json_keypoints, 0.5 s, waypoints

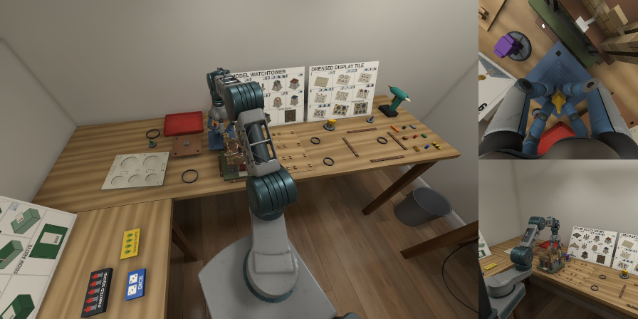R 695 -126 78, 0 0 -100, 31 95 0, 32, tips 0 -25 158, 25 0 157, 0 26 157, -25 0 158. Base. Camera 9 127 706, 57 -30 -76, -46 -89 0
{"arm": {"points": [694.9, -126.0, 198.1, 687.1, -150.9, 78.1, 703.2, -101.2, 78.1], "thumb": [0.0, -25.2, 157.5], "index": [25.3, 0.0, 156.9], "middle": [0.0, 26.0, 157.1], "ring": [-25.2, 0.0, 157.5]}, "base": [0.0, 0.0, 0.000]}

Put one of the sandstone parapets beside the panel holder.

{"arm": {"points": [668.4, -135.0, 268.1, 660.5, -152.3, 148.0, 675.9, -116.9, 148.1], "thumb": [0.0, -18.5, 155.9], "index": [18.7, 0.0, 155.4], "middle": [0.0, 17.9, 155.0], "ring": [-15.9, 0.0, 154.9]}}
